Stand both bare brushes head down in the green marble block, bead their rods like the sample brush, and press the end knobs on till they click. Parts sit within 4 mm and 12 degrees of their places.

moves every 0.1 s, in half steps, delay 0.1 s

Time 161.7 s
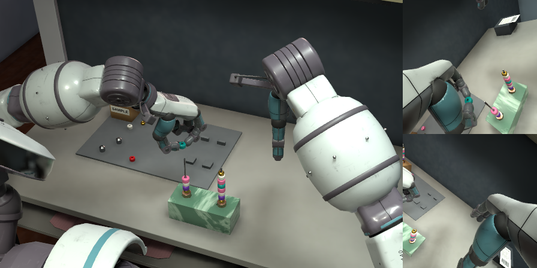C537 R539690501500600499527501596119t521486652i530630654m506630655e580699393 L485720524502600502417502444003t524459633i527426635m509445581e361709543

L503504481
hold
hold
hold
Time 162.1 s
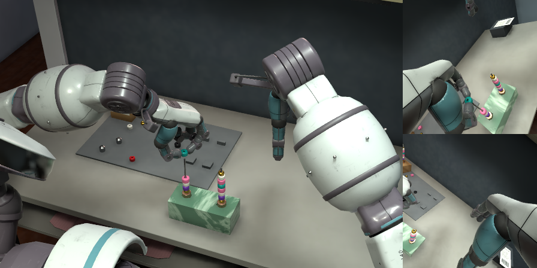C537 R539690501500600499527501596119t521486652i530630654m506630655e580699393 L486720520501600501417502444003t524459633i527426635m509445581e362710543

L502506499
L502514499
L502516499t502497499
L500516500
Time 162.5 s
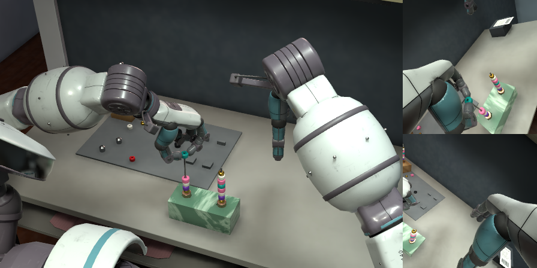C537 R539690501500600499527501596119t521486652i530630654m506630655e580699393 L486723520501600501417501444003t524459633i527426635m509445581e362711543

L500518500
L500524500
L500532500
L500538500
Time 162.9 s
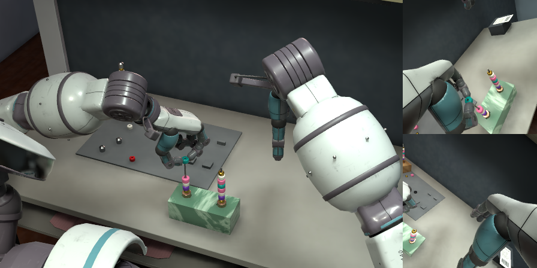C537 R539690501500600499527501596119t521486652i530630654m506630655e580699393 L486727520501600501417501444004t525460633i527426635m509445581e361714542

L500542500
L500540500t500497499
L500532500t500499500i500501500e488516496
L499522498t500501500i500499500e490510497
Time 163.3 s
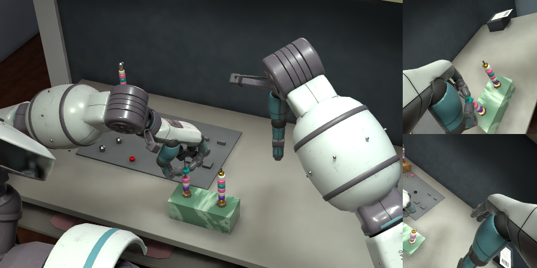C537 R539690501500600499527501596119t521486652i530630654m506630655e580699393 L486736520501600501417501444004t524460633i527426635m509445581e360719541

L500510500e496502500
Lt500501500i500499500
Lt500501500i500499500
Lt500503500i499497500
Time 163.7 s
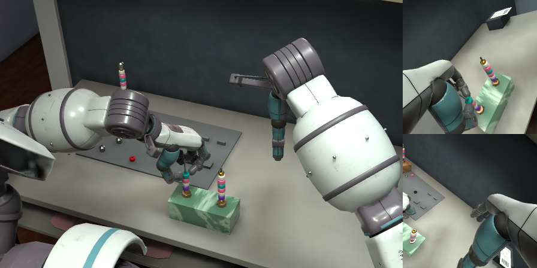C537 R539691501500600499527501596119t521486652i530630654m506630655e580699393 L486737520501600501417501444006t524461633i527424635m509445581e359719541

Lt500504500
Lt500502500i499497500m500500503
Lt500499500i500499500m500501507
L500486500t500499500m500500507
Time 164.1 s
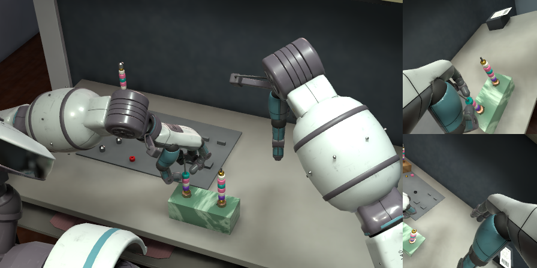C537 R539690501500600499527501596119t521486652i530630654m506630655e580699393 L486737520501600501417502444010t524464633i526421635m509446584e359719541

L500464500t500499500m499500507
L496440510m499500505
L491428525500498500500
L484442550500490500500m500500502
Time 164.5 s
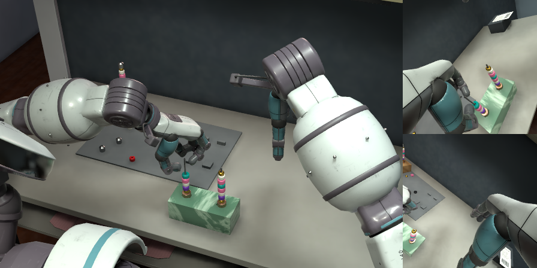C537 R539690501500600499527501596119t521486652i530630654m506630655e580699393 L485726523501600501418502443009t524463633i526421635m508446592e360714542

L477472575500480500500e474476504
L469504593498474501500e461492501
L466522601500474500500e460504497
L466532601500476500500e459514495
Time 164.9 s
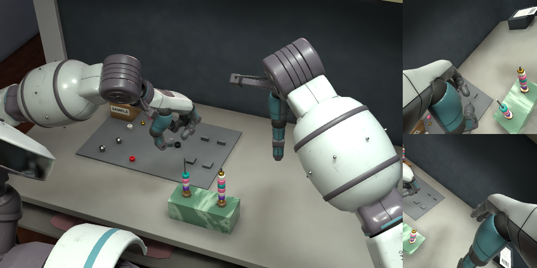C537 R539690501500600499527501596119t521486652i530630654m506630655e580699393 L480724540501600501428501431009t524463633i526421635m508446593e353711543

L468532600502478499500e461514494
L468532600502478499500
L468532600502476499500
L466534601502476499500
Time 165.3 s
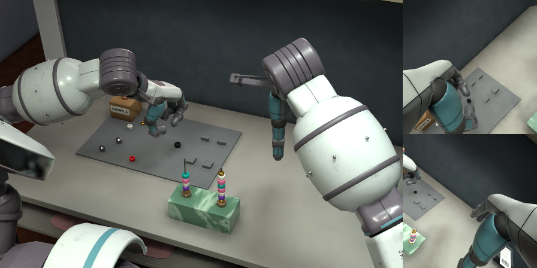C537 R539690501500600499527501596119t521486652i530630654m506630655e580699393 L473731561501600501440501420009t524463633i526421635m508446593e347714542

L468532600502476499500e481506497
L468534600503476501500e486504497
L468534600503474501500e495506498
L467536598502472499500e499508498
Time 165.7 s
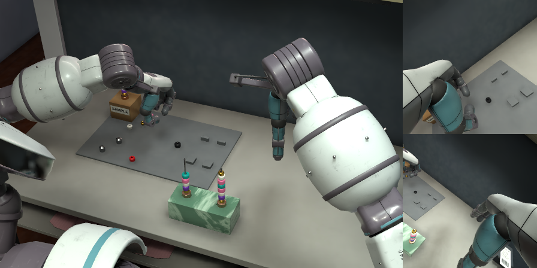C537 R539690501500600499527501596119t521486652i530630654m506630655e580699393 L466738582500600501455501411009t524463633i526421635m508446593e344716541

L469538597502470499500e504508498
L469540597502468499500e511508500
L470542595503468501500e515510500
L472548589503476501500e513512499
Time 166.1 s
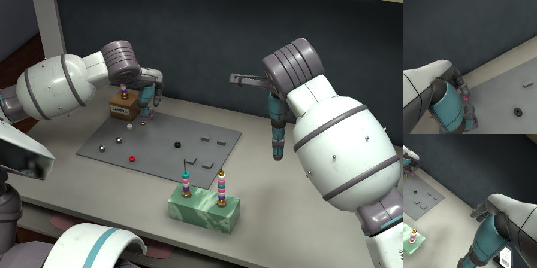C537 R539691501500600499527501596119t521486652i530630654m506630655e580699393 L460746603500600500476501403009t524463633i526421635m508446593e345718541

L474554584502488499500e507516497
L479556565e500518496
L487550538
L495534515
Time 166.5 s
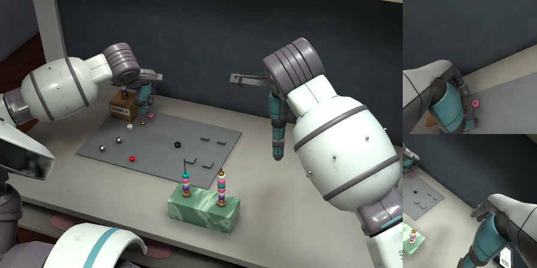C537 R539691501500600499527501596119t521486652i530630654m506630655e580699393 L456757617500600500482500402009t524463633i526421635m508446593e347721540

hold
L500504500
hold
hold
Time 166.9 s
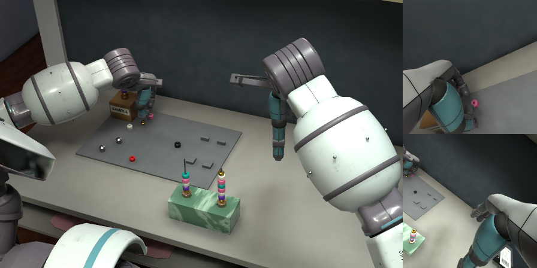C537 R539690501500600499527501596119t521486652i530630654m506630655e580699393 L456759617500600501481501402009t524463633i526421635m508446593e347722540

L502504499
L506512500
L508520499
L506526498
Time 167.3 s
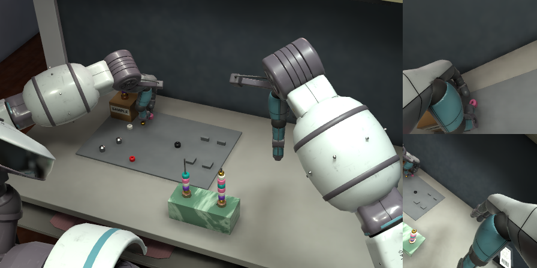C537 R539690501500600499527501596119t521486652i530630654m506630655e580699393 L457761617500600501481501402009t524463633i526421635m508446593e347723540

L502524499
L502518499
L500510500
L500504500
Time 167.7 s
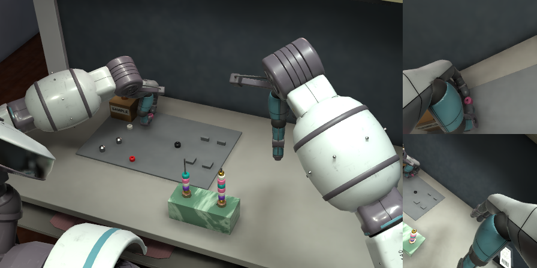C537 R539690501500600499527501596119t521486652i530630654m506630655e580699393 L457765617501600501482501402009t524463633i526421635m508446593e348725539

hold
L500502500t500498500i500501500
Lt500495500i500504501
hold
Li501504500
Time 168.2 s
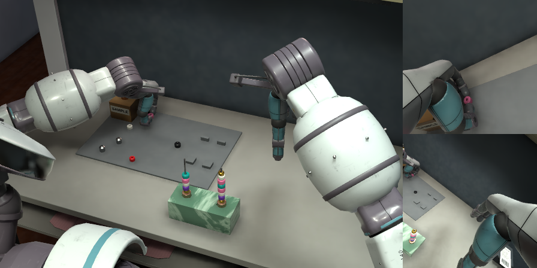C537 R539690501500600499527501596119t521486652i530630654m506630655e580699393 L457765617501600501482502402004t524459633i526424635m508446593e348725539

L500504500t500502500i500501500
Lt500500499i500502499m500500498
Lt500498499i500502499m500501496
Lt501496499i501503499
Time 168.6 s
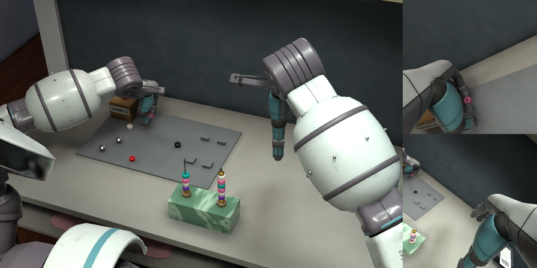C537 R539690501500600499527501596119t521486652i530630654m506630655e580699393 L457765617501600501482501402004t524460633i527425635m508446591e348725539

Lm500500496
Lm500500496
Lm500500496
L500498500m500500496
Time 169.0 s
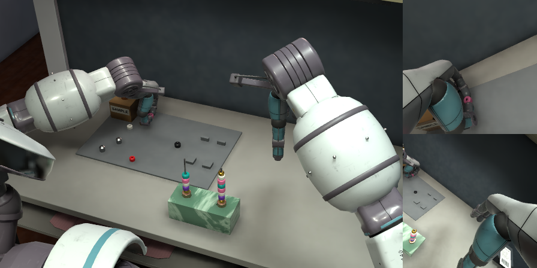C537 R539690501500600499527501596119t521486652i530630654m506630655e580699393 L457765617501600501482501402003t524459633i527425635m508446586e348725539

L501480497m500500496
L502460495
L506444482500504500500i500503499m500499498e497470508
L513444462500510500500
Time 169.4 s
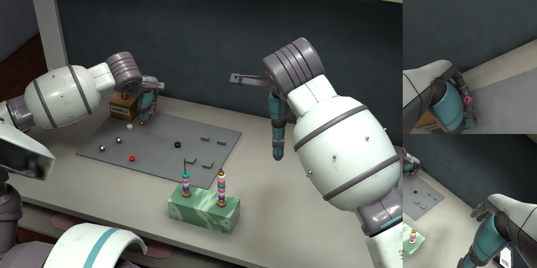C537 R539690501500600499527501596119t521486652i530630654m506630655e580699393 L458758615501600501481501402003t524459633i527425635m508446582e347722540

L519448436501516502500
L526456416500520500500
L530460405498522501500e487490501
L531462403498522501500e492488501
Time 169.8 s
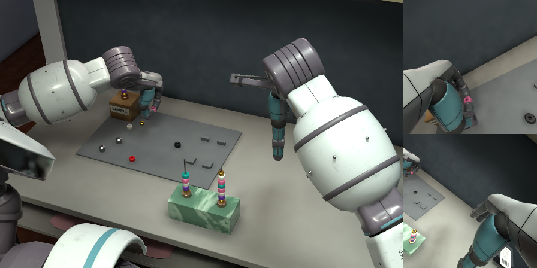C537 R539691501500600499527501596119t521486652i530630654m506630655e580699393 L462748599501600502468502405003t524459633i527426635m508445581e344720540

L531462403498522501500e496488502
L531462403498524501500e501490502
L531462403498524501500e506490504
L531462403498522501500e509488505
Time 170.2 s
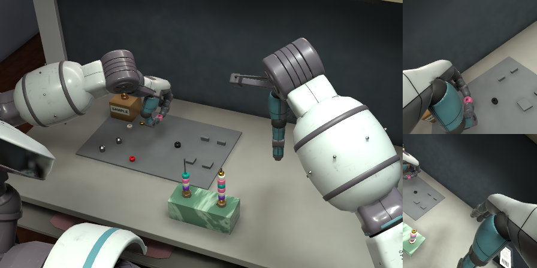C537 R539690501500600499527501596119t521486652i530630654m506630655e580699393 L468740579501600503453503412003t524459633i527426635m508445581e344717541

L531462403497522499500e515488505
L532460405497524499500e517486504
L531462403496524502500
L531462403498526501500
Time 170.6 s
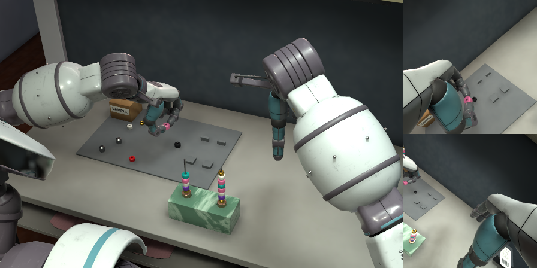C537 R539690501500600499527501596119t521486652i530630654m506630655e580699393 L474732559501600502439502421003t524459633i527426635m508445581e347715541

L531462403498528501500
L532464405498530501500e528484506
L532464405498532501500e533482506
L530468405498532501500e535486505
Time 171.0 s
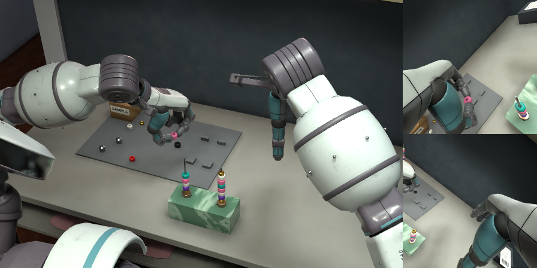C537 R539690501500600499527501596119t521486652i530630654m506630655e580699393 L480725539501600502424502435003t524459633i527426635m508445581e353712542

L529470408497522499500e538486504
L527476418497510499500
L519488440
L512500465
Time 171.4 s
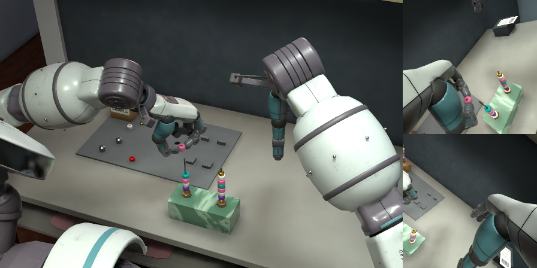C537 R539690501500600499527501596119t521486652i530630654m506630655e580699393 L485720522501600502418502443003t524459633i527426635m508445581e361709543

L505502485
hold
L500500500
hold
L502502499
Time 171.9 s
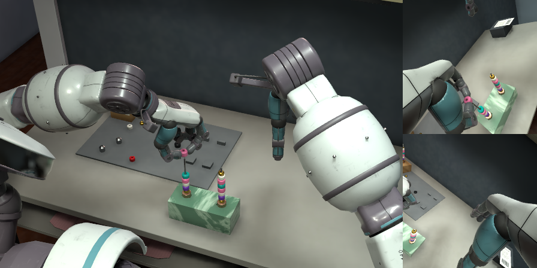C537 R539690501500600499527501596119t521486652i530630654m506630655e580699393 L486721520501600501418502443003t524459633i527426635m508445581e362709543

L503508501
L503514501
L500516500
L500516500
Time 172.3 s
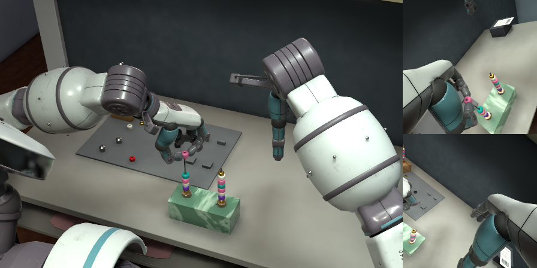C537 R539690501500600499527501596119t521486652i530630654m506630655e580699393 L486723520501600501418502443003t524459633i527426635m508445581e362711543

L500520500
L500526500
L500536500
L500542500i500502500
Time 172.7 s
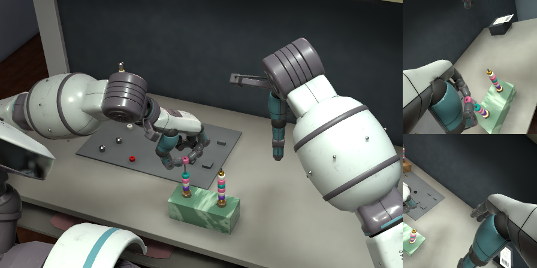C537 R539690501500600499527501596119t521486652i530630654m506630655e580699393 L486728520501600501418502443003t524459633i527426635m508445581e361714542

L500536500t500499500i500501500
L500524500t500501500i500500499
Li500499499
L500506500t500501500
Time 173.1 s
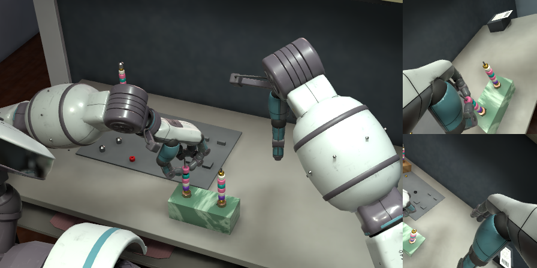C537 R539690501500600499527501596119t521486652i530630654m506630655e580699393 L486734520501600501418502443005t524460633i527425635m508445581e360718541

L500500500t500501500i500498500
Lt500504500i499496500
hold
Lt500501500i500500501m500501504
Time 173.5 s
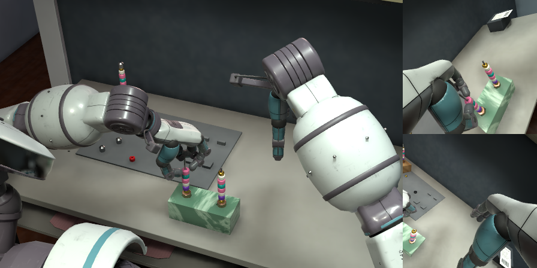C537 R539690501500600499527501596119t521486652i530630654m506630655e580699393 L486734520501600501418502443010t524463633i526421635m508445581e360718541

L500484500t500499500m500500507e502484504
L499460503i500501500m500500508e505468507
L493442514500504500500m500500507
L484440530500508500500
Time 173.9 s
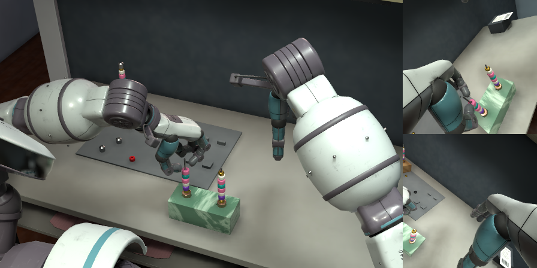C537 R539690501500600499527501596119t521486652i530630654m506630655e580699393 L486727521501600501417502444008t524462633i526422635m508446590e360713542

L471462555500516500500m500500503
L460494581500524500500
L452520598500528500500
L449532601499530498500
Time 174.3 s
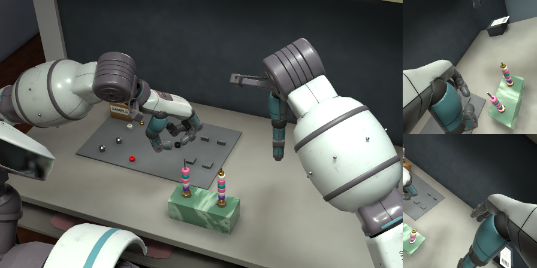C537 R539690501500600499527501596119t521486652i530630654m506630655e580699393 L478724536501600501409502458008t524462633i526422635m508446593e348713542

L449536601499530498500
L449538601500528500500e443518487
L450536600500528500500e454514489
L450536599500528500500e463514489
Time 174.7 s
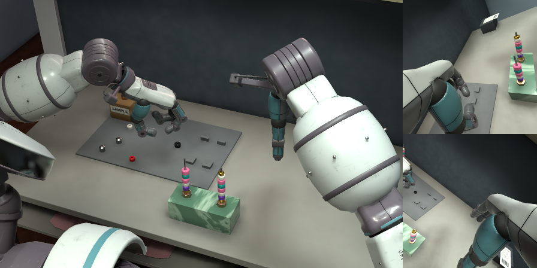C537 R539690501500600499527501596119t521486652i530630654m506630655e580699393 L468731557502600501402502478008t524462633i526422635m508446593e336718539

L450538599500530500500
L448538599500530500500
L450538600500532500500
L452542598500536500500
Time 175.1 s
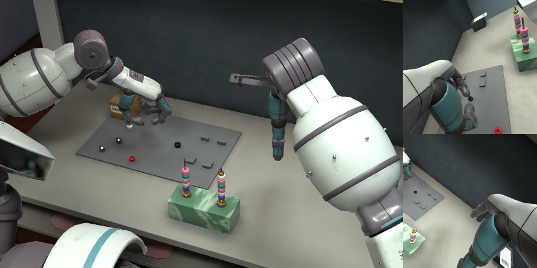C537 R539690501500600499527501596119t521486652i530630654m506630655e580699393 L458739578502600500400502500008t524462633i526422635m508446593e333721538

L456542592500538500500
L457540585503538501500
L460546581503528501500
L460554581501514502500
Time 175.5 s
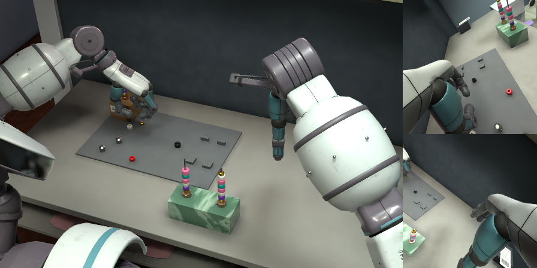C537 R539690501500600499527501596119t521486652i530630654m506630655e580699393 L449748596503600499403503526008t524462633i526422635m508446593e340722539

L466558566e519500503
L480552541
L491536519
hold
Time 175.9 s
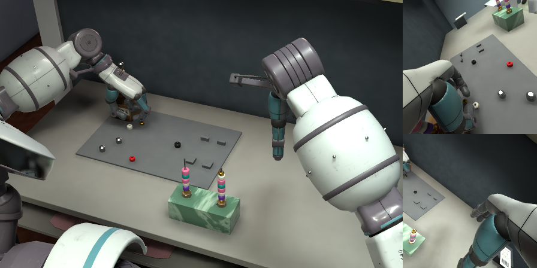C537 R539691501500600499527501596119t521486652i530630654m506630655e580699393 L444759606503600498404503527008t524462633i526422635m508446593e343724539

hold
hold
L500502500
L498508496
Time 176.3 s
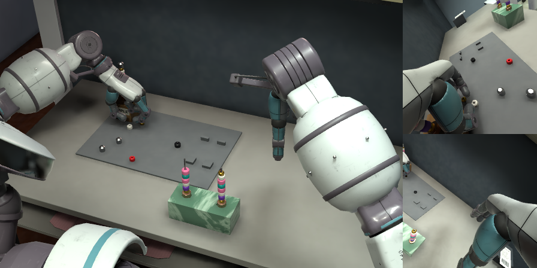C537 R539690501500600499527501596119t521486652i530630654m506630655e580699393 L444759606502600499404502527008t524462633i526422635m508446593e343724539

L497514493
L497522493
L500524494
L500522496
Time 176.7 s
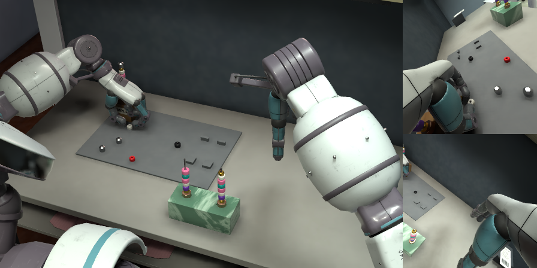C537 R539690501500600499527501596119t521486652i530630654m506630655e580699393 L444763605502600499404502527008t524462633i526422635m508446593e341726538

L500514500
L500508500
hold
Lt500499500i500501500
Lt500495500i500504501
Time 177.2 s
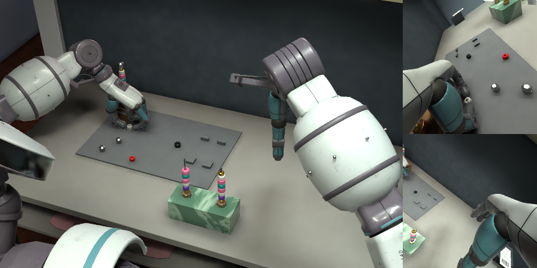C537 R539690501500600499527501596119t521486652i530630654m506630655e580699393 L444765605502600499404502527008t524462633i526422635m508446593e341727538

hold
Li500505500
Lt500501500i500502500
Lt500500499i500502499m500500499
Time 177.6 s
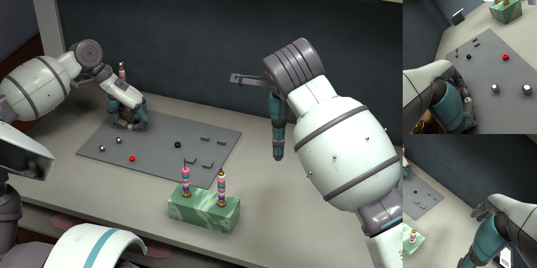C537 R539690501500600499527501596119t521486652i530630654m506630655e580699393 L444765605502600499404502527002t524458634i527426635m508446593e341727538

Lt501498498i501502498m500500496
hold
Lt500497499i500503499m500500496
Lm500500496
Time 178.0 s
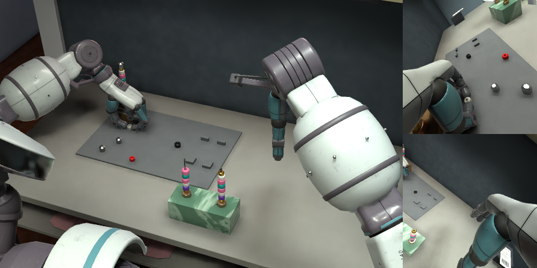C537 R539690501500600499527501596119t521486652i530630654m506630655e580699393 L444765605502600499404502527001t524458632i527426634m508446589e341727538

Lm500500496
L500498500i500502500m500500496
L500480500m500500496
L502458495
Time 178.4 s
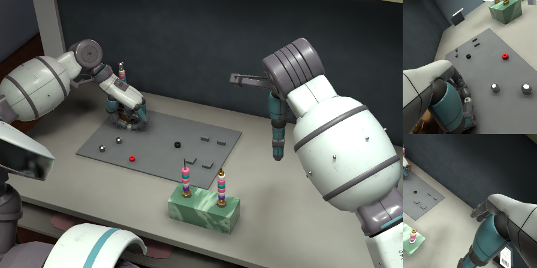C537 R539691501500600499527501596119t521486652i530630654m506630655e580699393 L444764605502600499404502527001t524458633i527427635m509446583e341727538

L511442480500494500500t501497499i501503499m500499498
L521440461500488500500e477482501
L532446437500482500500e466488497
L542454418500476500500e463496494
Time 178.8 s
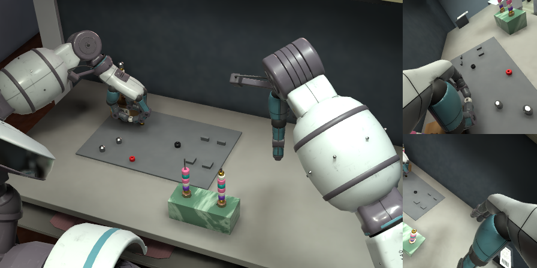C537 R539690501500600499527501596119t521486652i530630654m506630655e580699393 L447752597502600499402502519002t524458633i527427635m508445581e337723538

L548460407500472500500
L550460406499472498500
L550458406499474498500
L549460404499474498500
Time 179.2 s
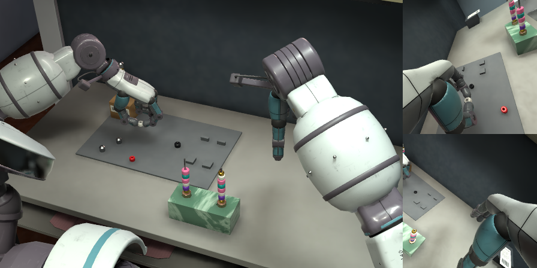C537 R539690501500600499527501596119t521486652i530630654m506630655e580699393 L457743577501600500400501499002t524458633i527427635m508445581e332723537

L547458405499472498500
L548458407500470500500e512480508
L548458407500468500500e520474511
L550460406497468499500
